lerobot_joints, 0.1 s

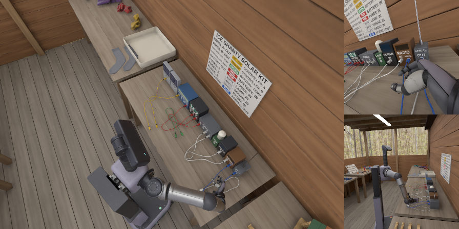R joints 105 60 -6 80 -102 66 93, 437 -356 884, 27 87 -41, 96 -28 3, 15, tips 12 20 105, 13 58 106, 6 37 62, -8 34 55. Torso joints 832. Base. Camera -42 -375 2340, 38 35 -86, 69 -72 1
{"j1.pos": 105.2, "j2.pos": 60.4, "j3.pos": -5.8, "j4.pos": 80.3, "j5.pos": -101.8, "j6.pos": 66.5, "j7.pos": 92.7, "grip.pos": 18, "thumb_x.pos": 12.4, "thumb_y.pos": 20.1, "thumb_z.pos": 104.7, "index_x.pos": 12.8, "index_y.pos": 58.3, "index_z.pos": 105.5, "middle_x.pos": 5.7, "middle_y.pos": 36.9, "middle_z.pos": 62.1, "ring_x.pos": -8.3, "ring_y.pos": 33.7, "ring_z.pos": 55.2, "t1.pos": 831.6, "forward.pos": 0.0, "left.pos": 0.0, "turn_left.pos": 0.0}

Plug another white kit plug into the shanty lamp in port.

{"j1.pos": 91.6, "j2.pos": 51.4, "j3.pos": -4.4, "j4.pos": 57.6, "j5.pos": -117.2, "j6.pos": 84.8, "j7.pos": 101.6, "grip.pos": 18, "thumb_x.pos": 13.0, "thumb_y.pos": 20.2, "thumb_z.pos": 104.7, "index_x.pos": 12.4, "index_y.pos": 57.3, "index_z.pos": 105.6, "middle_x.pos": 5.6, "middle_y.pos": 37.0, "middle_z.pos": 61.6, "ring_x.pos": -8.3, "ring_y.pos": 33.7, "ring_z.pos": 55.3, "t1.pos": 831.0, "forward.pos": 0.0, "left.pos": -0.2, "turn_left.pos": 0.0}
